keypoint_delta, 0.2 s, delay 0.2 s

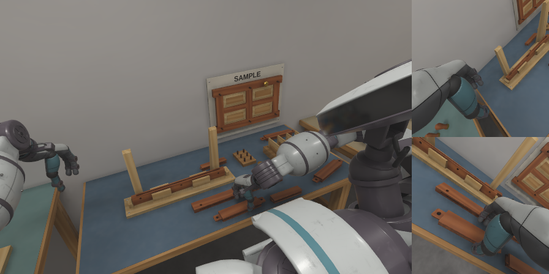R 102 762 741, 0 100 0, -39 0 92, 65, tips 21 15 153, 34 100 155, 9 101 155. L -514 475 617, 0 100 -1, 8 -1 -100, 61, tips 21 -17 153, 34 -99 155, 9 -99 154. Base. Camera 1610, -4 50 87, 100 9 0

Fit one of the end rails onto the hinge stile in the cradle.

R500527500501502497497500505t500500500i500500500m500500500 L500500500500500496500500505t500500500i500500500m500500500 B500500500
